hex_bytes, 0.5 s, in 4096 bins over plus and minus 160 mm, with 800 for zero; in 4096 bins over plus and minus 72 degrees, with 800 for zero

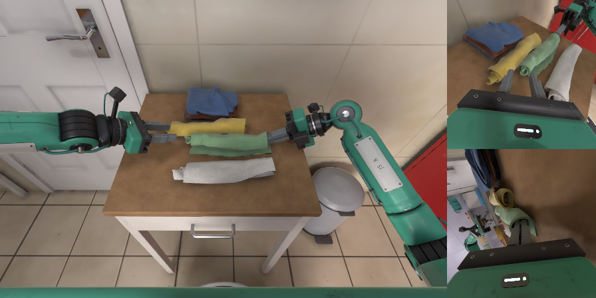R 130 479 435, -86 51 7, 50 86 -8, 2. L -151 433 420, 74 49 46, 52 1 -85, 36. Base. Head 0 50. Camera 1307, 0 77 64, 100 0 0

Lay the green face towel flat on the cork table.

800800800800800800FFF8627E077D7D684F5F1AC1800800800800800
